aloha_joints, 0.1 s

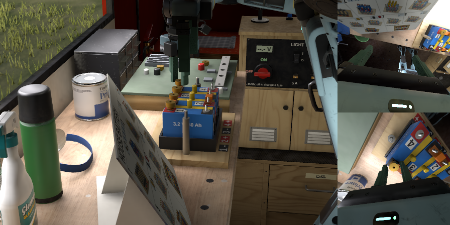R joints 114 26 -92 101 95 -89 -156, 459 -77 150, 0 1 -100, -79 62 0, 33. L joints 4 126 36 111 -51 92 -142, 375 339 346, 0 0 -100, 0 -100 0, 110. Torso joints 467. Base. Camera 229 1389 669, 16 -91 -39, -99 -17 -2
[0.062, 2.208, 0.635, 1.933, -0.892, 1.603, -2.478, 1.00, 1.997, 0.447, -1.603, 1.767, 1.662, -1.556, -2.729, 0.30, 0.467, 0.000, 0.000, 0.000]

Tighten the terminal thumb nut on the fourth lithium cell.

[0.063, 2.208, 0.635, 1.933, -0.892, 1.604, -2.478, 1.00, 1.993, 0.449, -1.597, 1.769, 1.659, -1.558, -2.801, 0.02, 0.467, 0.000, 0.000, 0.000]
